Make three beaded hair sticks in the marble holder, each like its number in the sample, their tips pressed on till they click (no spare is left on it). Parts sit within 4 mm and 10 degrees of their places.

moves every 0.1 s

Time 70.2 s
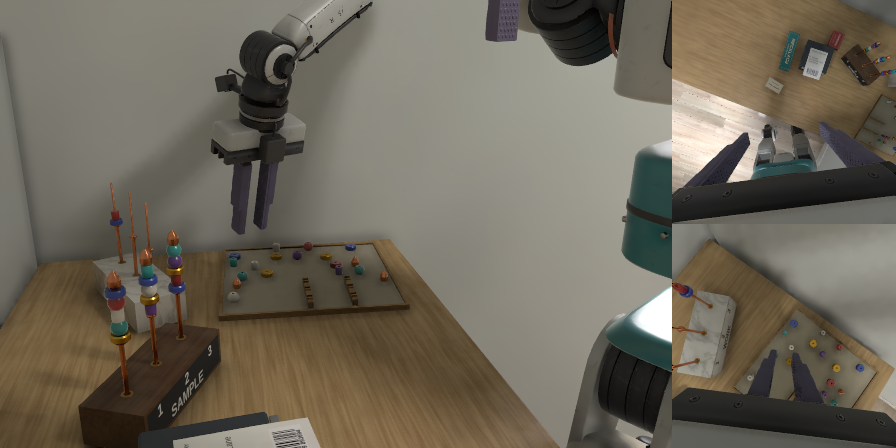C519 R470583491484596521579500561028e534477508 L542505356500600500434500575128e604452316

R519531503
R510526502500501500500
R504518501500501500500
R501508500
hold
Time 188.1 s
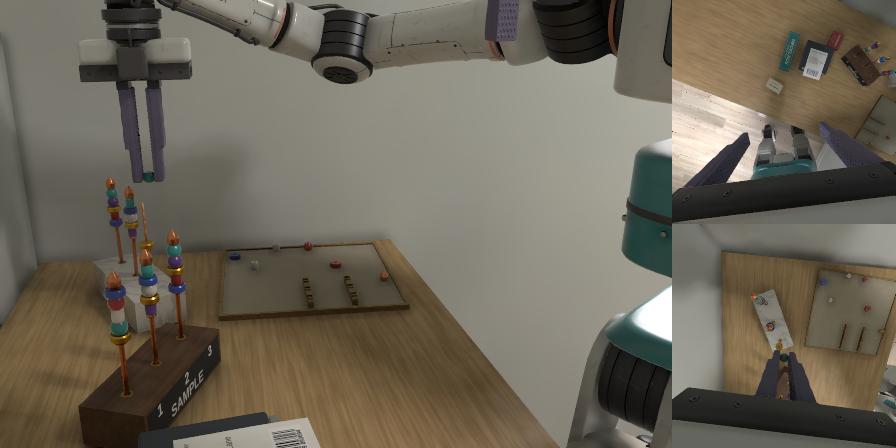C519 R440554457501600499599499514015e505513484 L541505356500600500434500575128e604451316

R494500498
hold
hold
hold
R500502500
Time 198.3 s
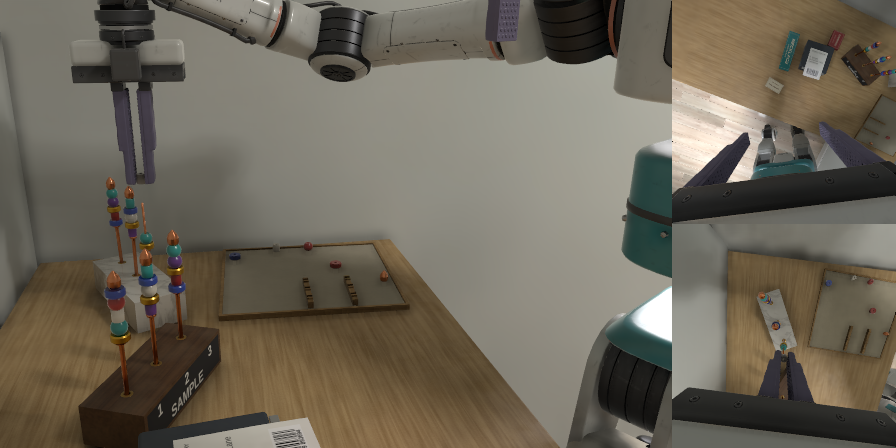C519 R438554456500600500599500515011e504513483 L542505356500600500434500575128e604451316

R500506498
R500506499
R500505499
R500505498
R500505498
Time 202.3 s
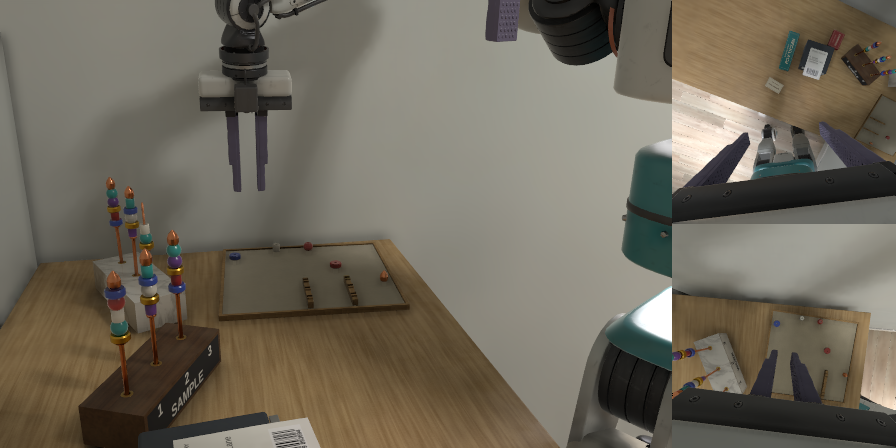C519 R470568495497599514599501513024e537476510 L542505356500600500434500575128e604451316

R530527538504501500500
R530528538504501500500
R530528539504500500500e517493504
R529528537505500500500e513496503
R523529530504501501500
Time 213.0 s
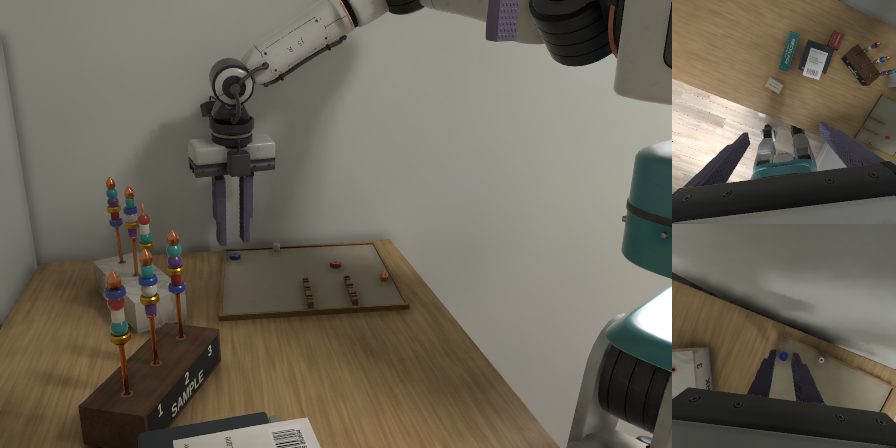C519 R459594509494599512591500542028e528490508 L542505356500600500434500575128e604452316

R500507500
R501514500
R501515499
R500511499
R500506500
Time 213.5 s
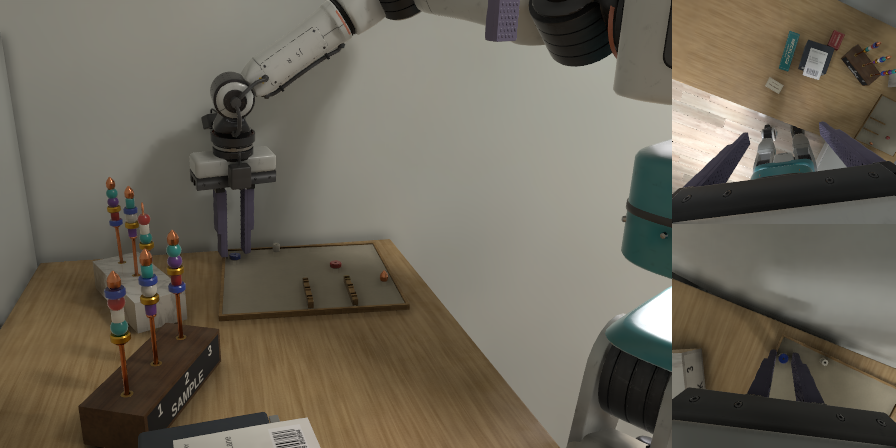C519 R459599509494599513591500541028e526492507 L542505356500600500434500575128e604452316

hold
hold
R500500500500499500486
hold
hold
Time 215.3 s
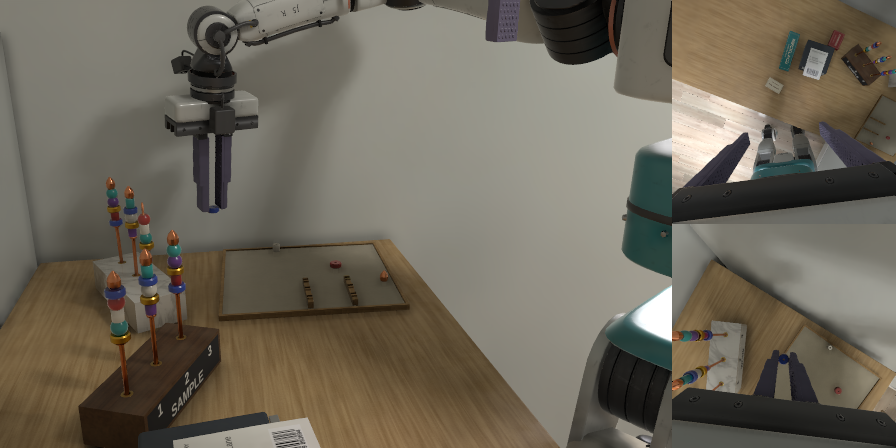C519 R452573494491599511582500557019e529489509 L542505356500600500434500575128e604451316

R486461465500491499500
R486459468500490500500
R488456472500490500500
R490456475500490500500
R487474467500490500500
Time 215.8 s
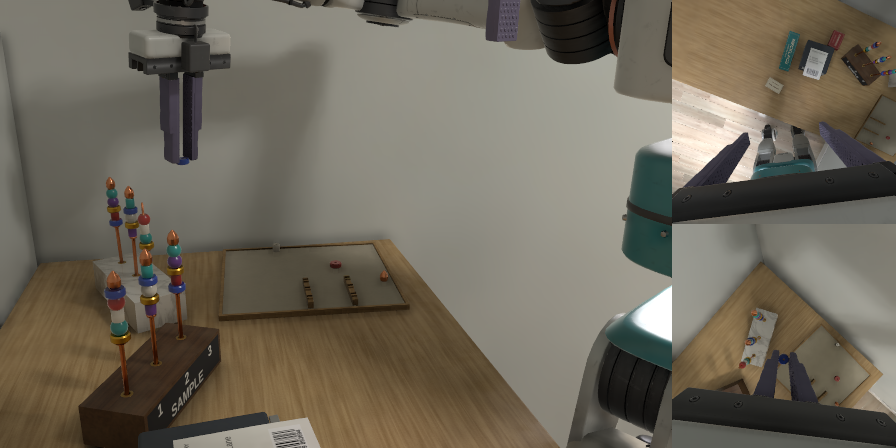C519 R446550478490599510570501571019e521496504 L542505356500600500434500575128e604451316

R482494457500490500500
R481507455500491500500
R484509461500493500500
R489506472500495501500
R492504482500496501500
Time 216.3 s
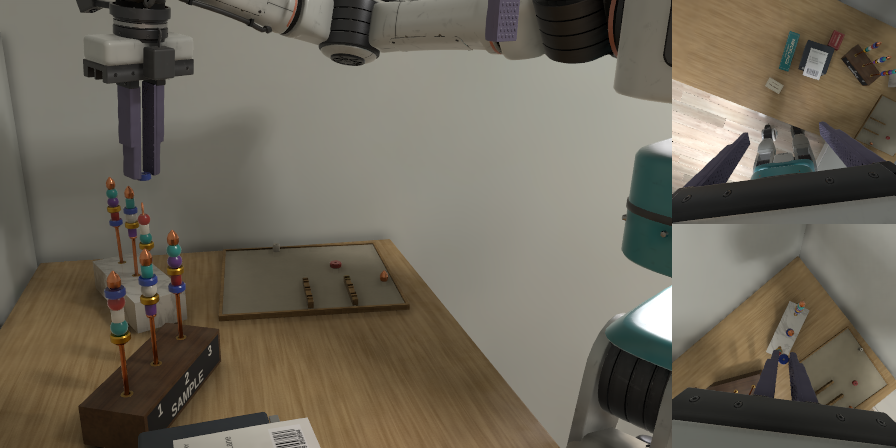C519 R438552458489599508560500580019e508508489 L542505356500600500434500575128e604451316

R496503491
hold
hold
hold
R500501500
R500503499
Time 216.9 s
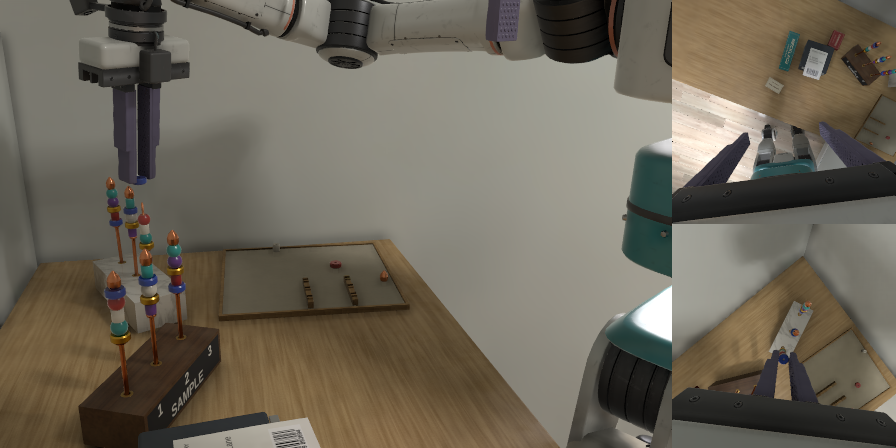C519 R437553457488599508559500581019e507509488 L542505356500600500434500575128e604451316

R501505499
R501505499
R501505499
R501505499
R500505499
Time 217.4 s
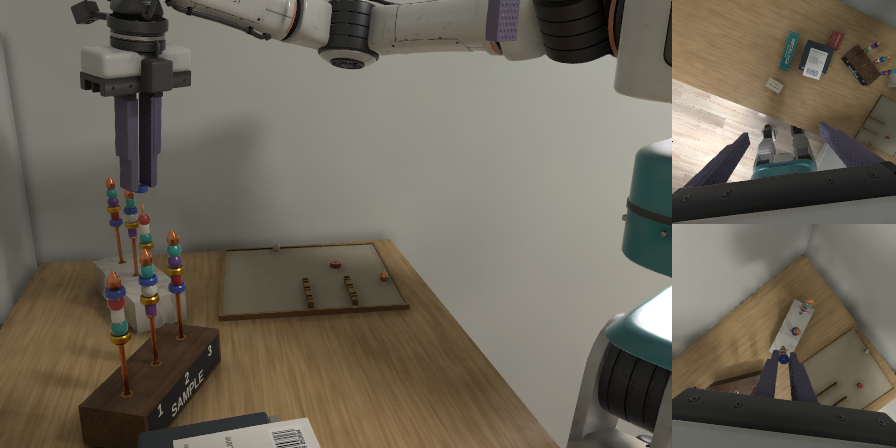C519 R438556456489599508559500581019e507509489 L542505356500600500434500575128e604451316

R500505500
R500505500
R501505500
R501505500
R500505500
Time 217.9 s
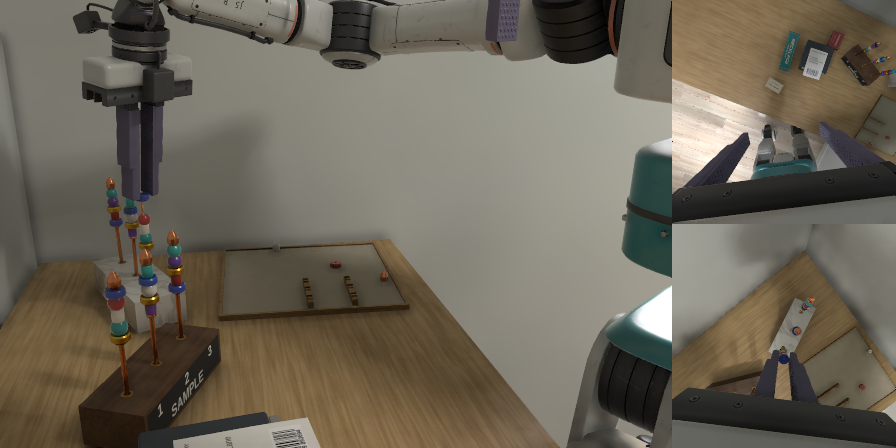C519 R438559456488599508559500581019e508509489 L542505356500600500434500575128e604451316

R499505500
R500505500
R500504500
hold
R500500500
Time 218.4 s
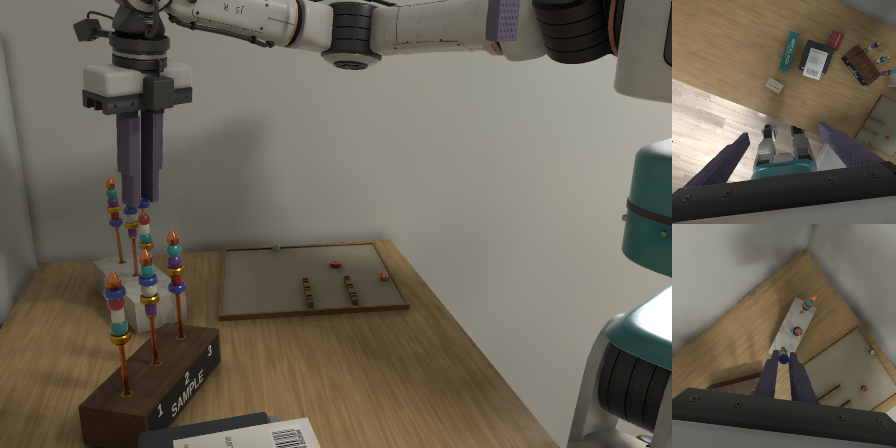C519 R438561456488599508559500581019e508510489 L542505356500600500434500575128e604451316

hold
hold
R500503500
R501506500
R501506500
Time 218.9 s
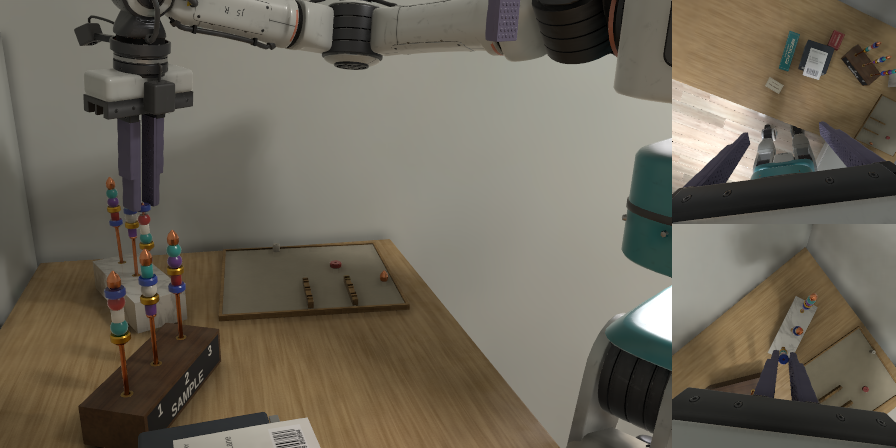C519 R438562456488599508559500581019e508510490 L542505356500600500434500575128e604451316

R500504501500500500510
hold
R500501500
hold
hold
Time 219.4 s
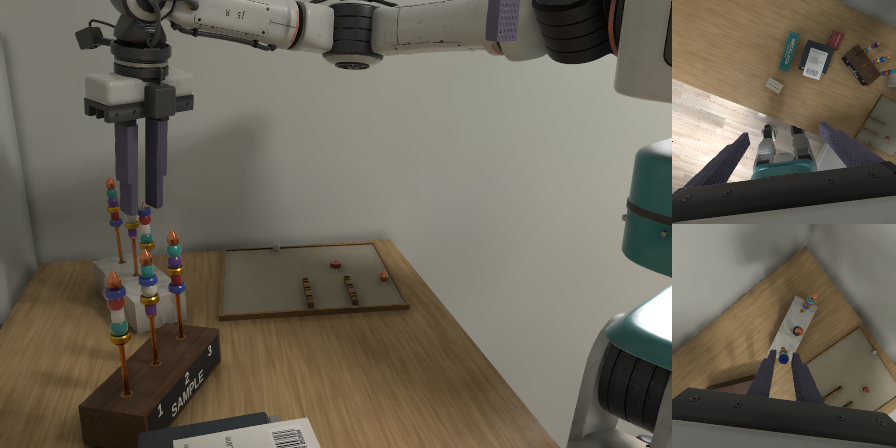C519 R438563456489599508559500581029e508510490 L542505356500600500434500575128e604451316

hold
R500498500
R500491500
R502483501500500500492
R511476504
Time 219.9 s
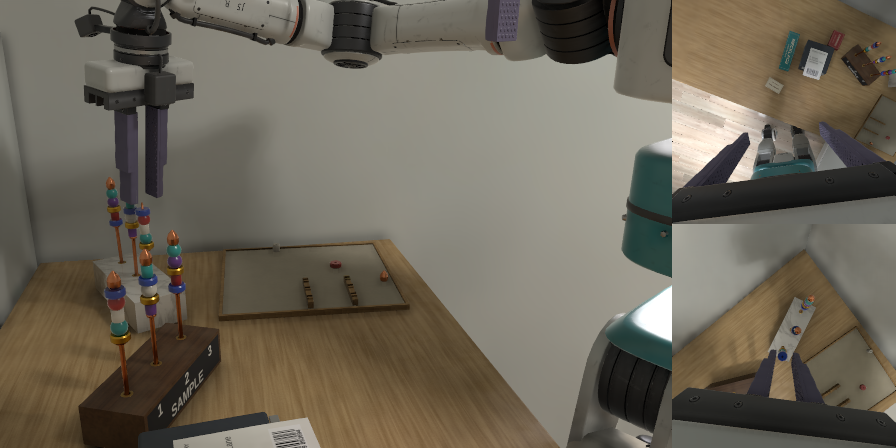C519 R439558456489599508559500581029e508509490 L541505356500600500434500575128e604451316

R523474508500501499500
R537481514499501499500
R546492517499501498500
R551503518498502497500e543460536
R551512517e544462529
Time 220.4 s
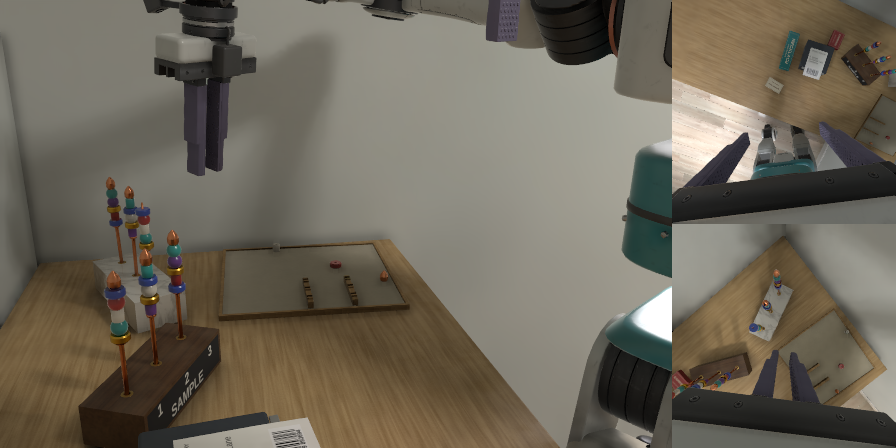C519 R461553464490599507561501579021e523493505 L542505356500600500434500575128e604452316

R550520517498502497500e544467523
R548526517498502497500e540474517
R546528516498501497500e537480513
R545527516498501497500
R546527516498502497500
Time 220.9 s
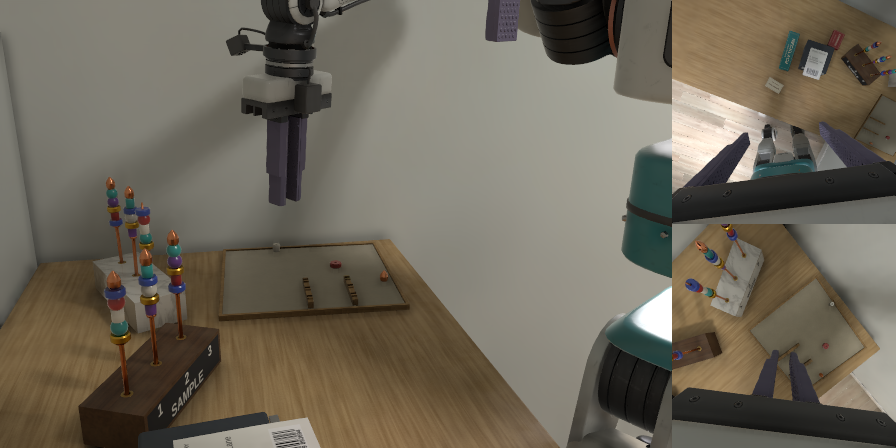C519 R486567473494600504563500578021e545479514 L542505356500600500434500575128e604451316

R546526516498502498500
R545526516498501498500
R545526516499501498500
R545526516499501498500e529491501
R544526516499501497500e526494501
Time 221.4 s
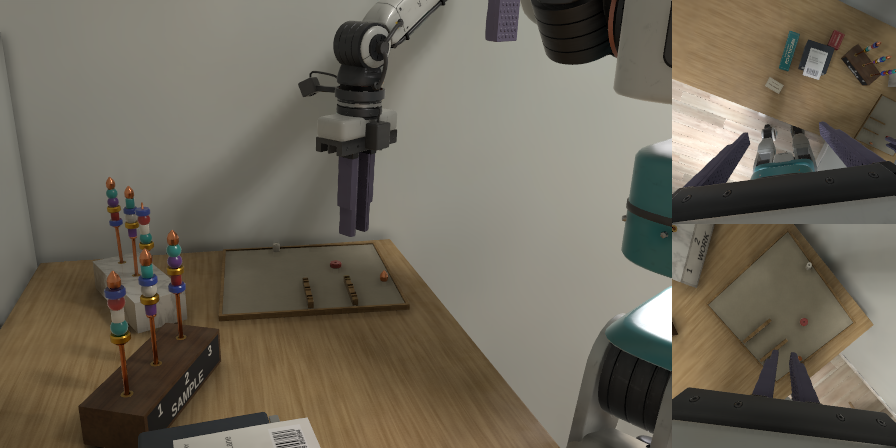C519 R511581482497600502564501576021e563472516 L542505356500600500434500575128e604451316

R536528513499501498500
R525529509499501498500
R514525505499501498500
R505518502
R501509501
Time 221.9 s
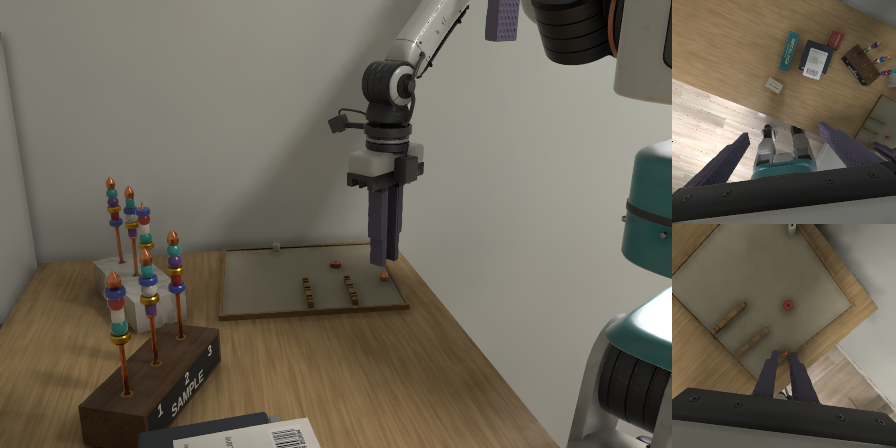C519 R520594485500600500566500576021e564473516 L541505356500600500434500575128e604452316

R500503500
hold
hold
R500507500
R501514501
R500515501
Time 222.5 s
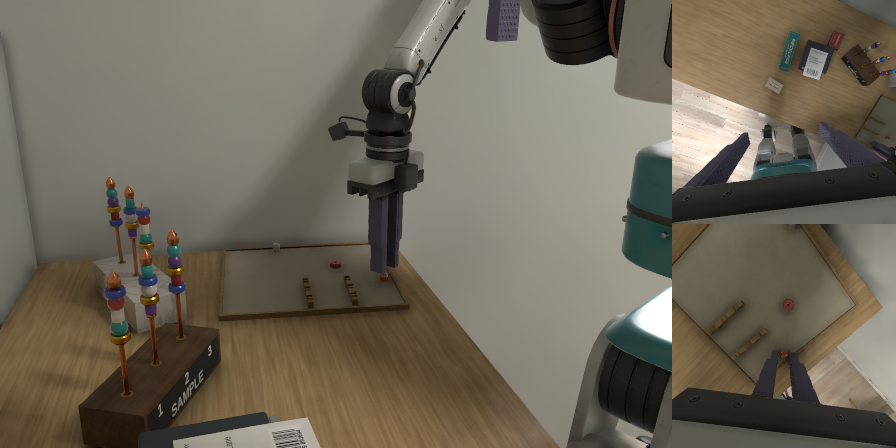C519 R521597485500600500566500575021e561475517 L542505356500600500434500575128e604452316

R500511500
hold
R500501500
hold
R500500500500500500479
hold
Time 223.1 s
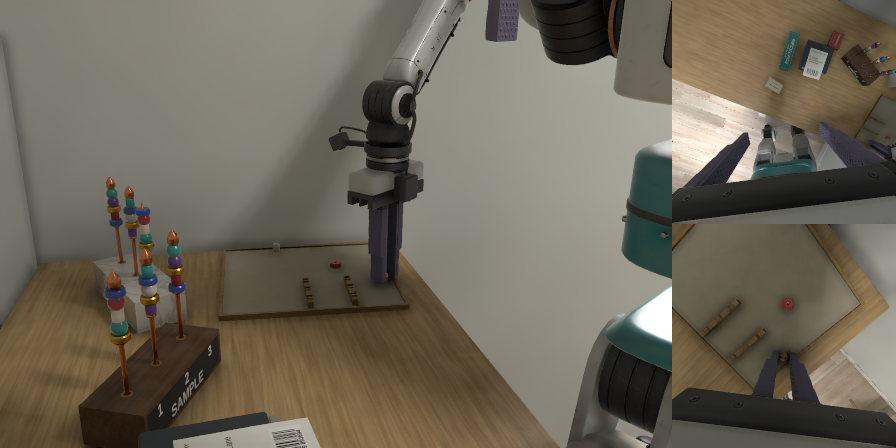C519 R521600485500600500566500575021e559476517 L542505356500600500434500575128e604452316

hold
hold
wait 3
R499500500
Re503503502
hold
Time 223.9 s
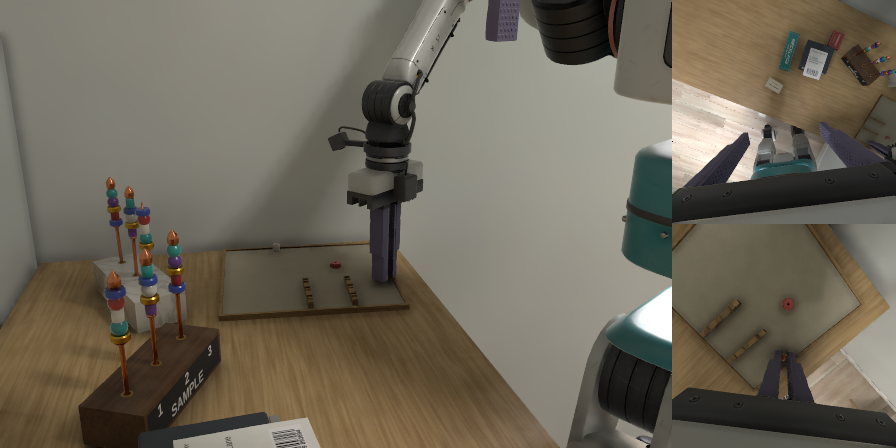C519 R520600485500600500566500576012e559477517 L542505356500600500434500575128e604451316

hold
hold
R501491500
R500481500
R493471497500501500500
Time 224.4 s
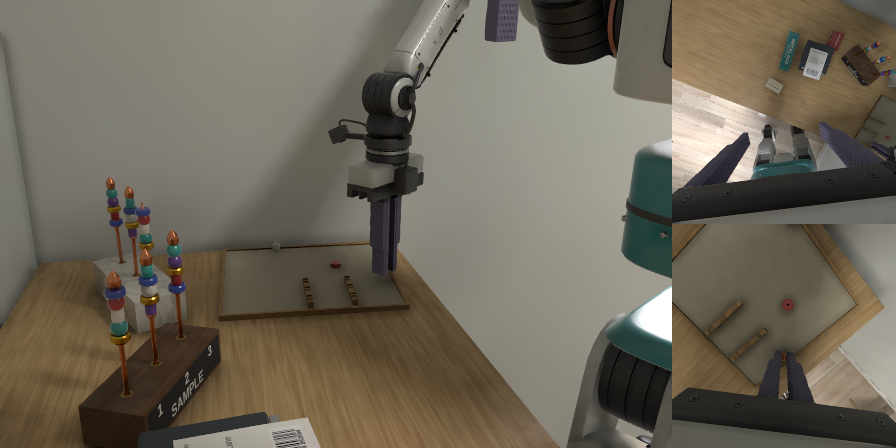C519 R520596485500600500566500575012e562475517 L542505356500600500434500575128e604451316

R484465494
R472465490
R461469487500501500500e486507501
R456471484
R455472483499501500500
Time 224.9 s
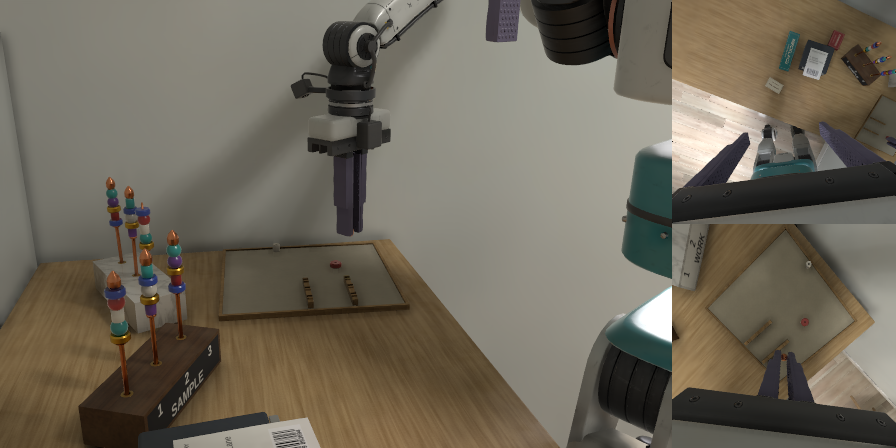C519 R504578480500600500567500574012e559474516 L542505356500600500434500575128e604452316

R455472484
R455472484500501500500
R456471484
R458469485500501501500
R461465486500501501500
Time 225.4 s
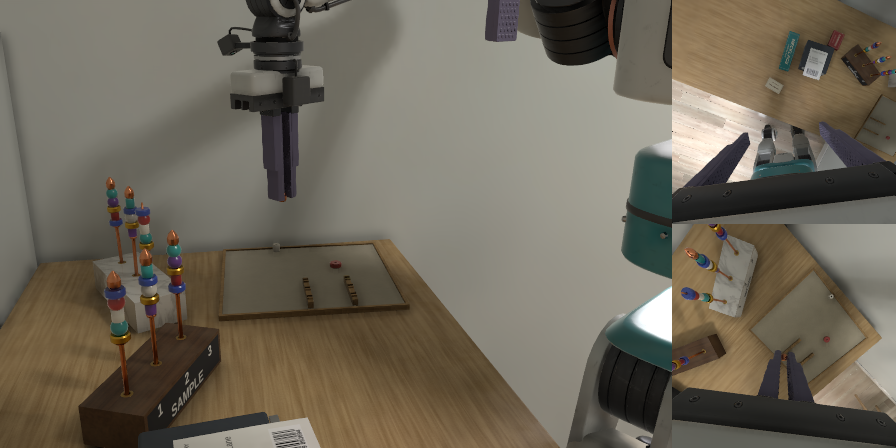C519 R481562471500600500568500573012e541481513 L541505356500600500434500575128e604452316

R462463487e468521490
R458471486501501501500
R453483484
R450497483500501500500
R449506483500502501500
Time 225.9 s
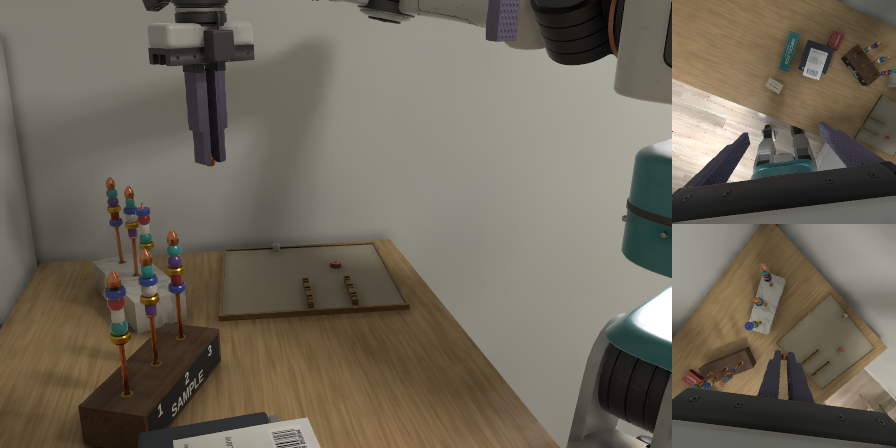C519 R457549463501600499570500572012e519497503 L542505356500600500434500575128e604451316

R453510484
R460508486
R471505489
R480503493
R489502497501500501500
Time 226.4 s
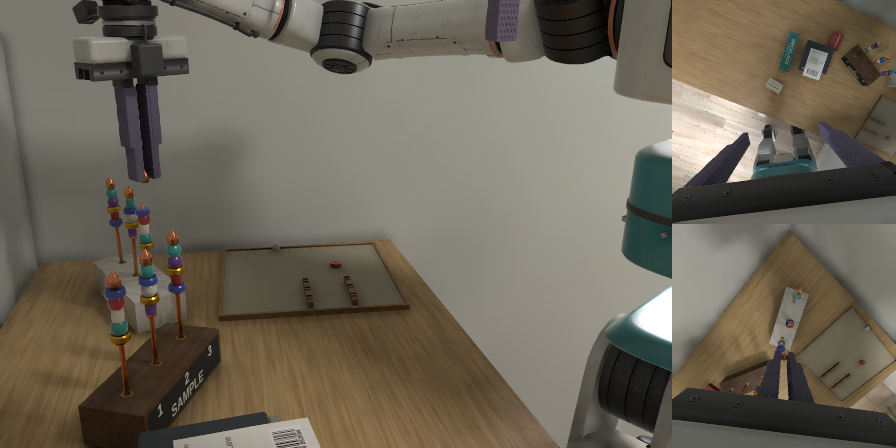C519 R439553457500600499571500571012e504510484 L542505356500600500434500575128e604451316

hold
hold
hold
R500501500
R500503500
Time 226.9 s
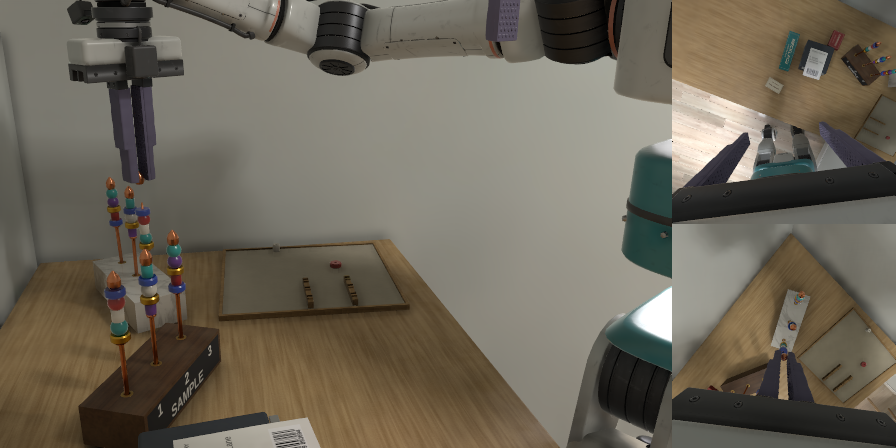C519 R438553456500600500571500571012e504510483 L542505356500600500434500575128e604451316

R500505499
R500505499
R500505499
R500505499
R501505499
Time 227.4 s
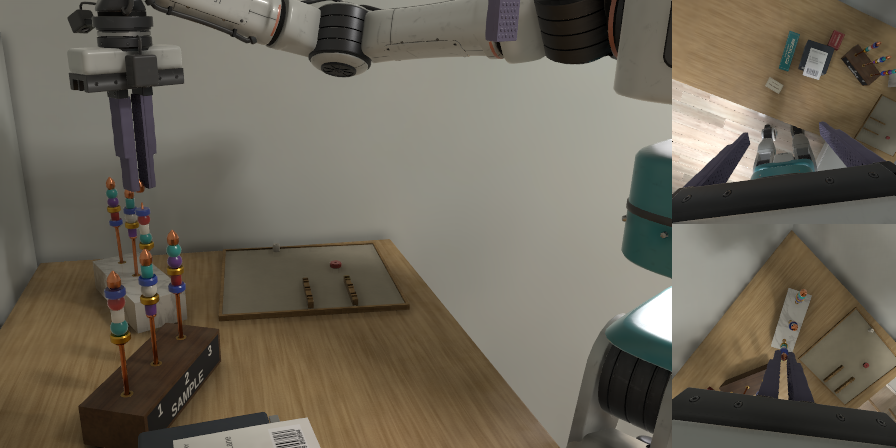C519 R438556456500600500571500571012e504511484 L542505356500600500434500575128e604451316

R501505500
R500505500
R500505500
R500505500
R500505500
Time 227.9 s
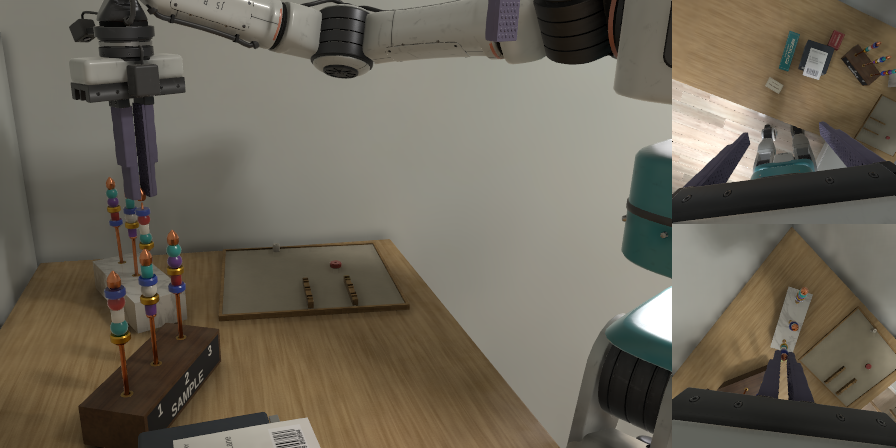C519 R438559456500600500571500571012e505512484 L542505356500600500434500575128e604451316

R500506500
R500506500
R500508500
R500511500
R500511500
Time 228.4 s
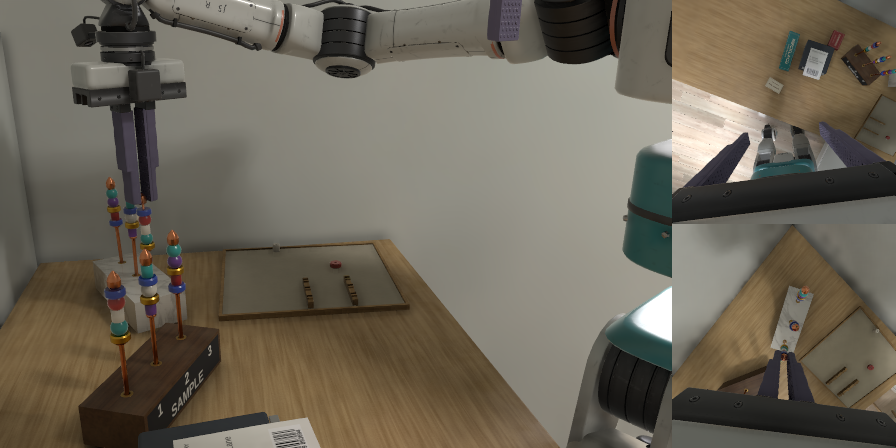C519 R438561456500600499571501571012e505512485 L542505356500600500434500575128e604451316

R499510500
R500510500
hold
hold
R499501500500500500500
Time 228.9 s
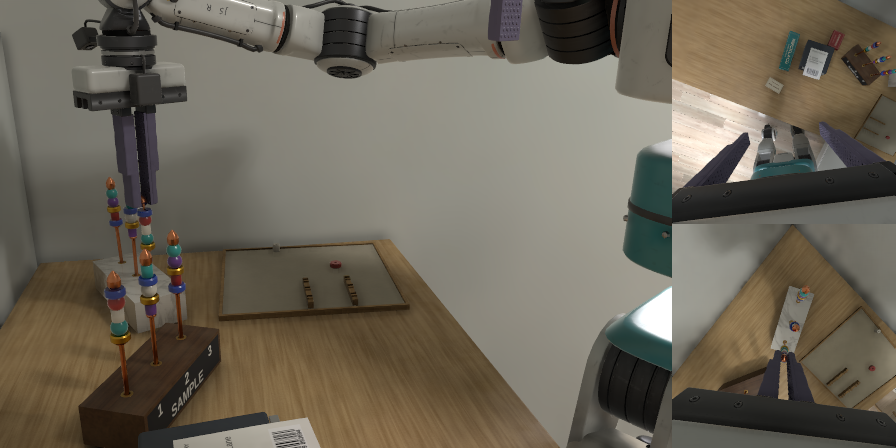C519 R438561456499600499571501571012e505512485 L542505356500600500434500575128e604451316

hold
hold
hold
hold
R500502500
R500502500501500499500
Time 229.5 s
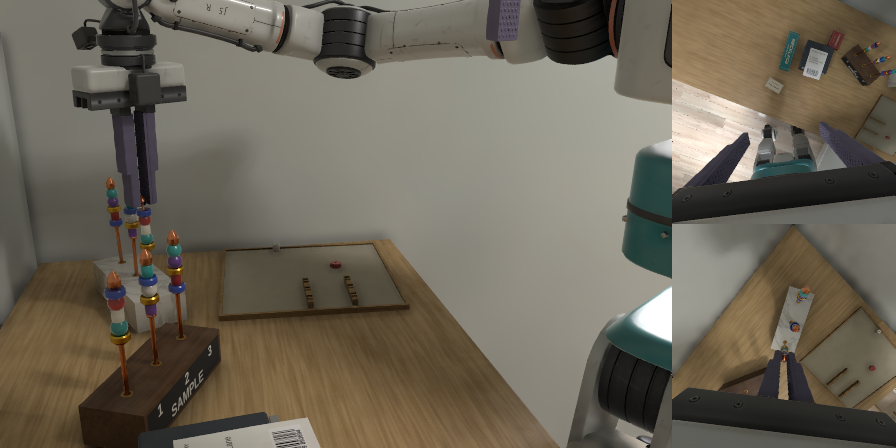C519 R438561456499600499571501571012e505512485 L542505356500600500434500575128e604451316

R500504500
R500506500
R500508501
R500510501
hold
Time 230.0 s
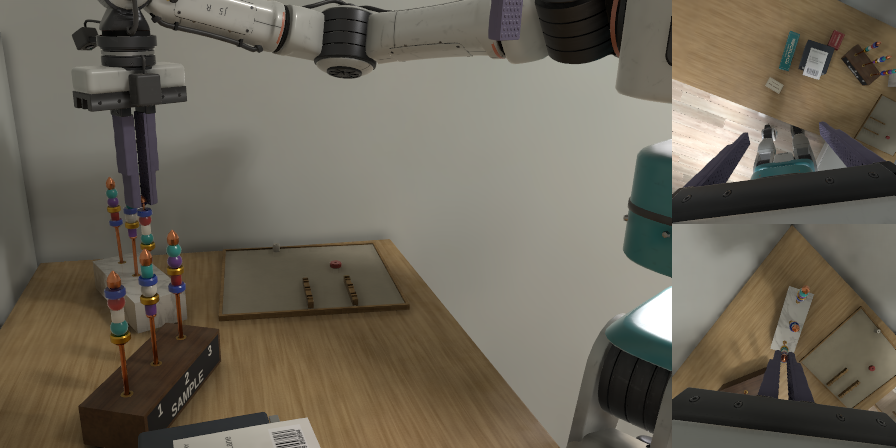C519 R438561456499600500571501570012e505512485 L542505356500600500434500575128e604451316

hold
hold
R500503500
R500496500
R500488501
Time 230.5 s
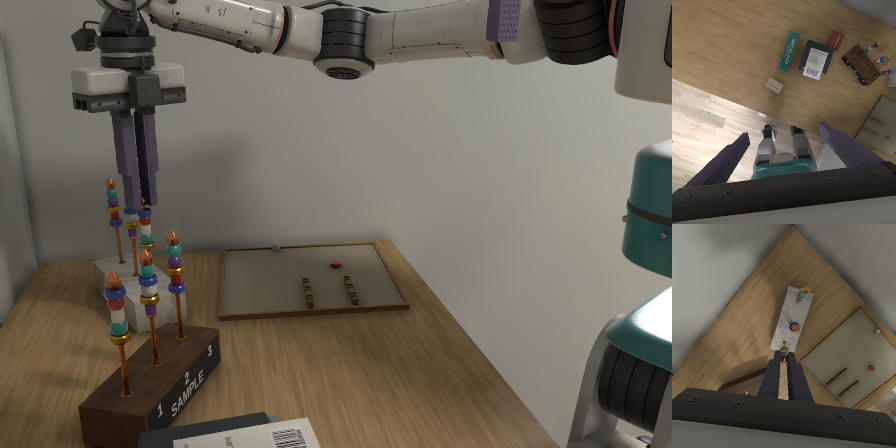C519 R438561456500600500571500571012e505512485 L541505356500600500434500575128e604452316

R500481502
R500481502
R499487502
R499494501
hold
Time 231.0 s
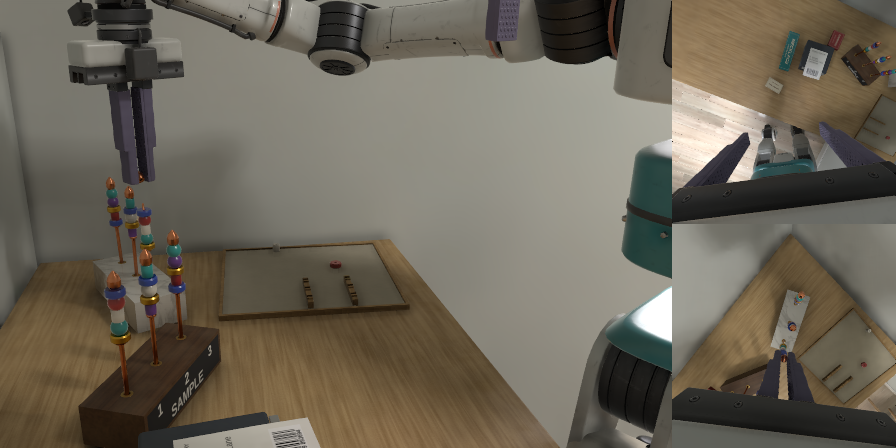C519 R438554457500600500571500571012e504510483 L542505356500600500434500575128e604451316

hold
R506498505501500502500
R513497512503500503500
R522499521505500505500
R528505525506500507500
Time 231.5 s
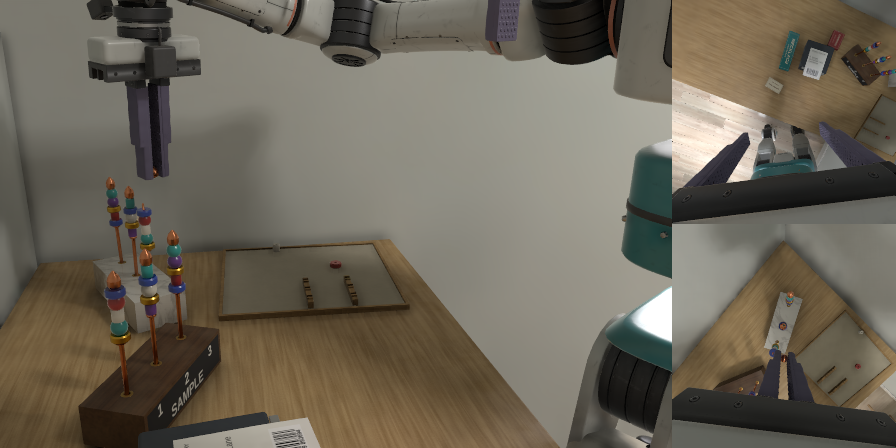C519 R443553461495600505571500570012e510507493 L541505356500600500434500575128e604452316

R531517526507500508500
R531528526508500508500
R530536525508500507500
R529538525508500507500
R528538525508500508500e521478508
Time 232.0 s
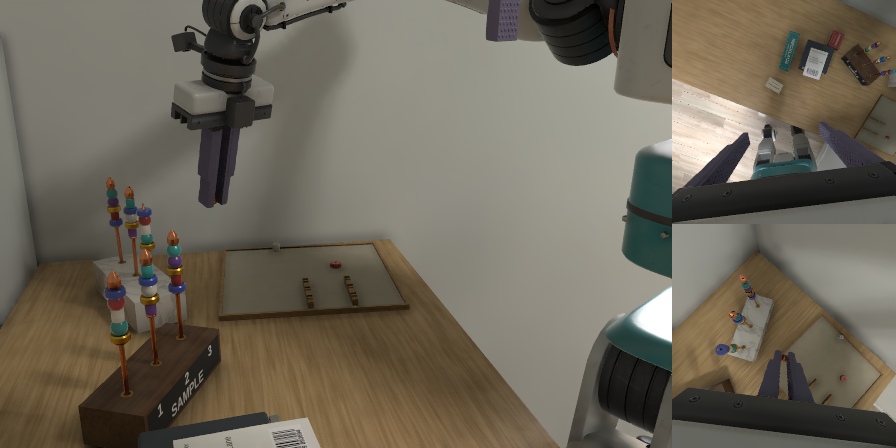C519 R459568475479596521571500571012e529484507 L542505356500600500434500575128e604452316

R528537525508500509500
R527537524508500508500
R526537523509501508500
R519537517508501507500
R511534510506500507500
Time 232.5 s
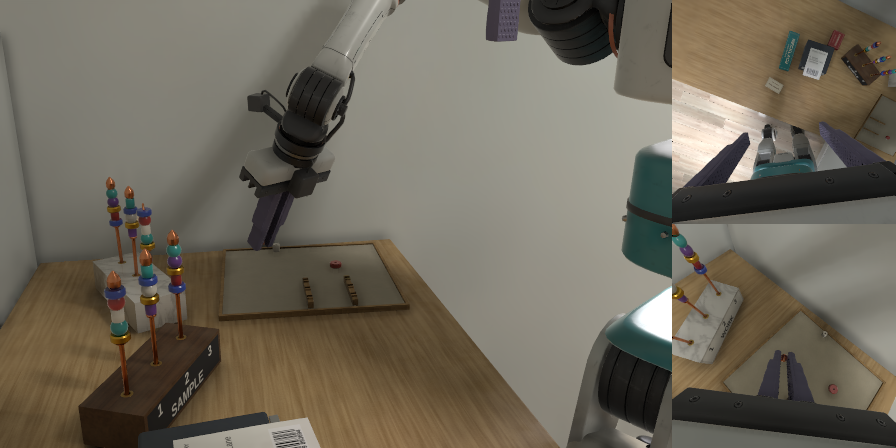C519 R473589487465587535571500570012e531480508 L542505356500600500434500575128e604452316

R504526505505500505500
R501518502504500503500
R500509501
hold
hold
hold
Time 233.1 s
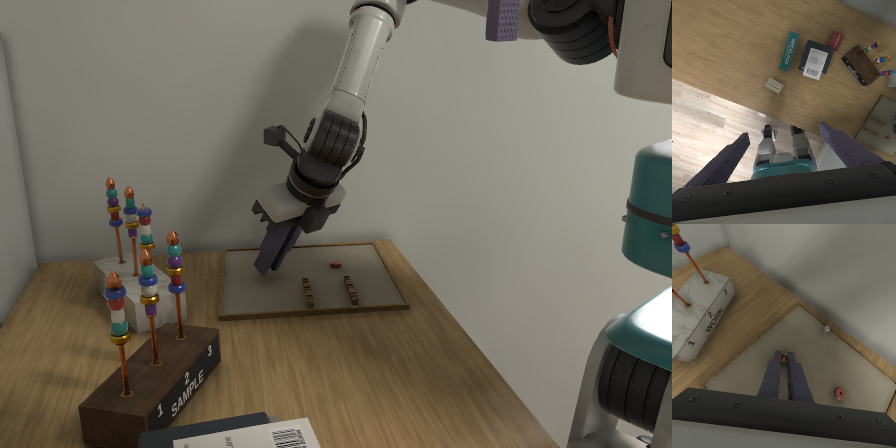C519 R474597489461583540571500570012e526487506 L542505356500600500434500575128e604451316

R499502500
R499505500
R500506500
R500505500
hold
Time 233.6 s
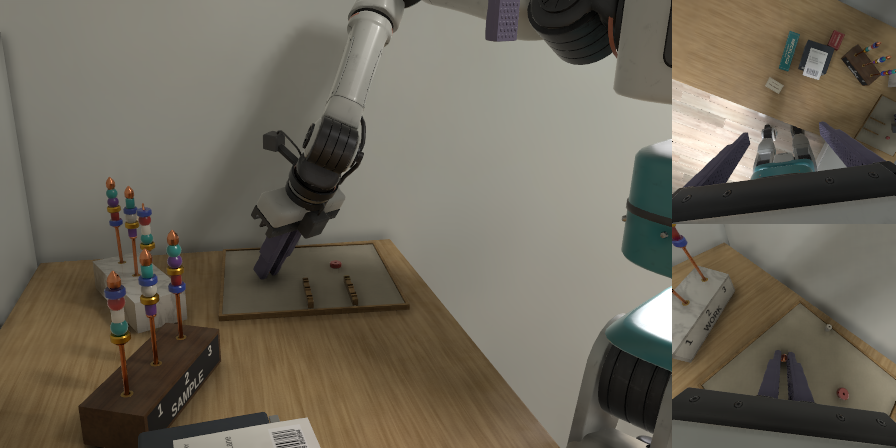C519 R474599489461583540571500570012e525488506 L542505356500600500434500575128e604451316

hold
hold
R500500500500500500510
R500500500500500500509
hold
hold
